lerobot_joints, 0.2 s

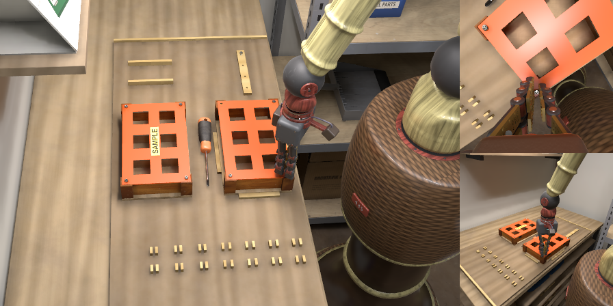R joints 18 -5 41 122 0 23 39, 358 -105 87, 0 0 -100, -84 -54 0, 8. Torso joints 299. Base. Camera 979 623 1208, -35 -55 -75, -87 48 5
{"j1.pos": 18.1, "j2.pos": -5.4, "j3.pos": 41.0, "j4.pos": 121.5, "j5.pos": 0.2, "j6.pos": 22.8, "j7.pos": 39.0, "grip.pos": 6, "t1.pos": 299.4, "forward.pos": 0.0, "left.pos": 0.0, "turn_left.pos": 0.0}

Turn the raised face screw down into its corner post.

{"j1.pos": 18.3, "j2.pos": -5.8, "j3.pos": 41.1, "j4.pos": 122.0, "j5.pos": 0.0, "j6.pos": 22.4, "j7.pos": 68.4, "grip.pos": 0, "t1.pos": 299.5, "forward.pos": 0.2, "left.pos": 0.0, "turn_left.pos": 0.0}
